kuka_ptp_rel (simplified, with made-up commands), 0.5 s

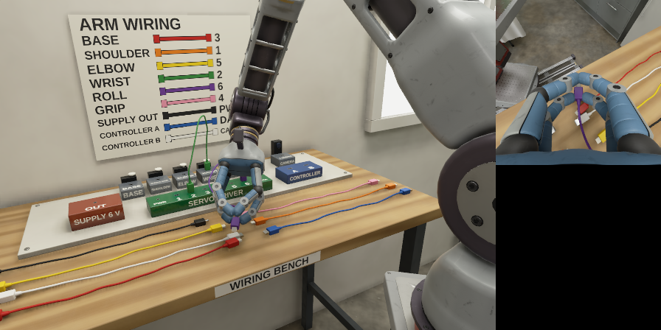R joints 45 38 110 30 75 -74, 649 -185 84, -7 75 -66, 99 14 6, 0, tips 18 -4 145, 18 6 145, -18 12 146, -18 -13 146. Torso joints 380. Camera 481 345 376, 24 -91 -34, -97 -24 -4

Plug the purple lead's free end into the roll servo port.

PTP_REL {A1 -0.89, A2 -10.47, A3 -6.30, A4 -10.22, A5 -1.50, A6 1.24}
